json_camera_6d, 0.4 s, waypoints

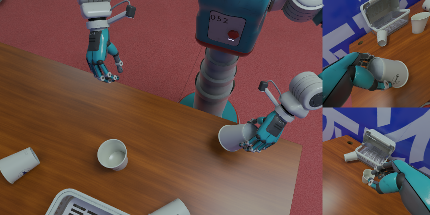R -89 -72 534, 45 58 68, -43 80 -40, 10, tips 11 24 80, 14 42 81, 3 46 82, -8 48 81, -19 48 72. L 201 62 610, -39 24 89, 38 -84 39, 50, tips 10 -2 82, 14 -61 83, 2 -61 83, -9 -57 80, -19 -57 72. Camera 1459, -5 -44 -90
{"right": {"position": [-0.089, -0.072, 0.534], "rotation": [0.781, 0.113, -0.614, -0.434, 0.805, -0.405], "gripper": 0.010, "thumb": [0.011, 0.024, 0.080], "index": [0.014, 0.042, 0.081], "middle": [0.003, 0.046, 0.082], "ring": [-0.008, 0.048, 0.081], "little": [-0.019, 0.048, 0.072]}, "left": {"position": [0.201, 0.062, 0.610], "rotation": [-0.838, -0.491, -0.237, 0.381, -0.838, 0.390], "gripper": 0.050, "thumb": [0.010, -0.002, 0.082], "index": [0.014, -0.061, 0.083], "middle": [0.002, -0.061, 0.083], "ring": [-0.009, -0.057, 0.080], "little": [-0.019, -0.057, 0.072]}}

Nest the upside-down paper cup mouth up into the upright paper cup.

{"right": {"position": [-0.045, -0.039, 0.553], "rotation": [0.504, -0.122, -0.855, -0.484, 0.780, -0.396], "gripper": 0.022, "thumb": [0.010, 0.015, 0.082], "index": [0.014, 0.046, 0.082], "middle": [0.003, 0.047, 0.083], "ring": [-0.008, 0.047, 0.081], "little": [-0.019, 0.048, 0.072]}, "left": {"position": [0.171, 0.055, 0.575], "rotation": [-0.593, -0.547, -0.591, 0.382, -0.837, 0.391], "gripper": 0.046, "thumb": [0.010, -0.003, 0.082], "index": [0.014, -0.061, 0.083], "middle": [0.002, -0.061, 0.083], "ring": [-0.009, -0.057, 0.080], "little": [-0.019, -0.057, 0.072]}}
